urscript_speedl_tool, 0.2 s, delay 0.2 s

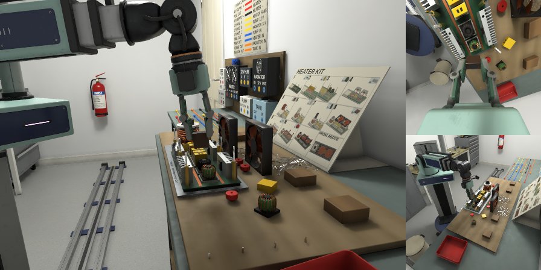R -12 130 571, 13 99 1, 98 -13 -15, 31. Base. Camera 276, -1 24 97, 100 3 0

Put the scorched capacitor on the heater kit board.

speedl(in_tool([-0.090, 0.018, 0.168, 0.28, -0.06, 0.21]), a=5)
rq_move(203)
set_base([0.000, 0.000, 0.00])
